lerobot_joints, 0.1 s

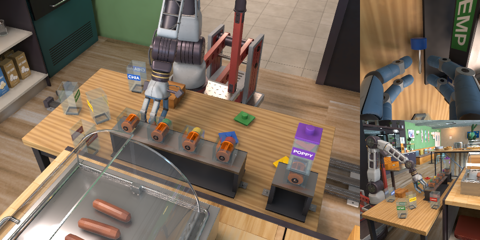R joints -18 4 125 -12 26 21, 794 130 55, 44 5 -90, 89 9 44, 24, tips 18 -20 147, 18 20 146, -18 20 146, -18 -20 146. Torso joints 165. Base. Camera 1538 699 865, -65 -40 -65, -52 86 -1
{"j1.pos": -17.8, "j2.pos": 3.7, "j3.pos": 125.2, "j4.pos": -11.6, "j5.pos": 25.9, "j6.pos": 21.2, "grip.pos": 19, "thumb_x.pos": 18.4, "thumb_y.pos": -20.1, "thumb_z.pos": 146.7, "index_x.pos": 18.4, "index_y.pos": 19.8, "index_z.pos": 146.3, "middle_x.pos": -18.4, "middle_y.pos": 19.6, "middle_z.pos": 146.4, "ring_x.pos": -18.4, "ring_y.pos": -19.8, "ring_z.pos": 146.4, "t1.pos": 164.7, "forward.pos": 0.0, "left.pos": 0.0, "turn_left.pos": 0.0}

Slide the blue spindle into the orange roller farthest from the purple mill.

{"j1.pos": -17.7, "j2.pos": 4.3, "j3.pos": 125.3, "j4.pos": -12.1, "j5.pos": 25.2, "j6.pos": 22.0, "grip.pos": 14, "thumb_x.pos": 18.4, "thumb_y.pos": -16.1, "thumb_z.pos": 145.7, "index_x.pos": 18.4, "index_y.pos": 15.3, "index_z.pos": 145.3, "middle_x.pos": -18.4, "middle_y.pos": 15.2, "middle_z.pos": 145.4, "ring_x.pos": -18.4, "ring_y.pos": -15.3, "ring_z.pos": 145.4, "t1.pos": 164.7, "forward.pos": 0.0, "left.pos": 0.0, "turn_left.pos": 0.0}
